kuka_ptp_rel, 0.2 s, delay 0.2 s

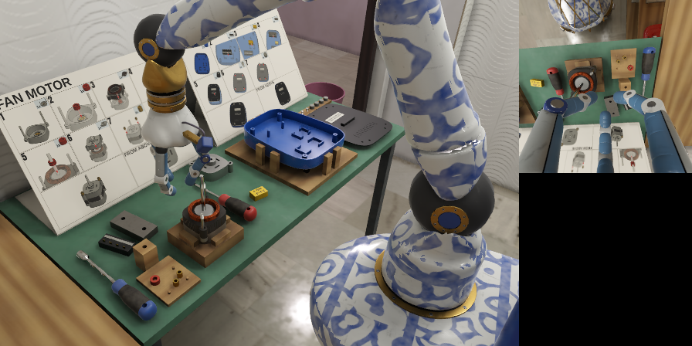R joints -6 19 2 102 -1 59 -32, 496 60 195, 0 -1 -100, 75 66 0, 28, tips 0 -22 147, 19 11 147, -19 11 146. Torso joints 514. Base. Camera 81 585 682, 35 -73 -58, -90 -44 1

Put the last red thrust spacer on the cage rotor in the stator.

PTP_REL {A1 -1.38, A2 4.17, A3 2.18, A4 0.61, A5 -2.15, A6 -4.87, A7 -5.16}
GRIP(28.0)
